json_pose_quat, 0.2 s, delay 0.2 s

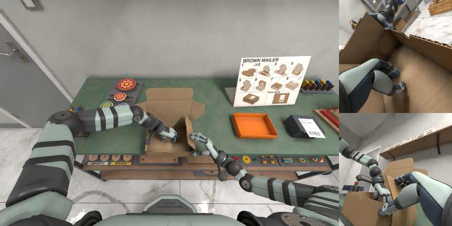R 380 -106 898, 20 94 -28, 65 9 76, 77, tips 12 -5 105, 18 84 106, 4 85 105, -10 85 102. L 445 4 814, -1 1 -100, -1 100 1, 23, tips 14 -24 103, 18 -57 104, 4 -61 104, -11 -64 103. Base. Head 0 52. Camera 124 -2 1471, 62 0 -79, 0 -100 0
{"right": {"position": [0.380, -0.106, 0.898], "rotation": [0.136, -0.338, -0.726, -0.584], "gripper": 0.077, "thumb": [0.012, -0.005, 0.105], "index": [0.018, 0.084, 0.106], "middle": [0.004, 0.085, 0.105], "ring": [-0.010, 0.085, 0.102]}, "left": {"position": [0.445, 0.004, 0.814], "rotation": [0.007, 0.003, -1.000, -0.003], "gripper": 0.023, "thumb": [0.014, -0.024, 0.103], "index": [0.018, -0.057, 0.104], "middle": [0.004, -0.061, 0.104], "ring": [-0.011, -0.064, 0.103]}, "base": [0.000, 0.000, 0.000], "head": [0.001, 0.909]}

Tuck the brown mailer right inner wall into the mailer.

{"right": {"position": [0.386, -0.092, 0.885], "rotation": [0.112, -0.422, -0.814, -0.384]}, "left": {"position": [0.443, 0.011, 0.798], "rotation": [0.009, 0.005, -1.000, -0.016], "gripper": 0.034, "thumb": [0.013, -0.016, 0.105], "index": [0.018, -0.063, 0.106], "middle": [0.004, -0.063, 0.105]}, "head": [0.002, 0.907]}
